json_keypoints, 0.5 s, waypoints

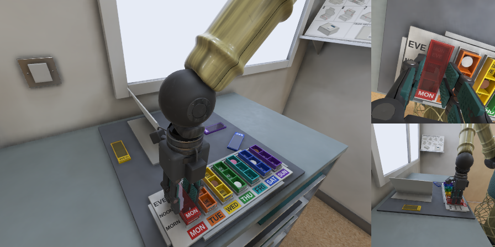R 601 34 55, 0 1 -100, -31 -95 -1, 35. Base. Camera 447 229 398, 52 -67 -53, -77 -64 4
{"arm": {"points": [600.9, 32.7, 175.3, 609.8, 59.7, 55.5, 592.9, 7.4, 55.1]}, "base": [0.0, 0.0, 0.000]}

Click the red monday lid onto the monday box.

{"arm": {"points": [600.9, 32.6, 161.7, 608.8, 56.5, 41.9, 594.0, 10.4, 41.5]}, "base": [-0.1, 0.0, 0.000]}
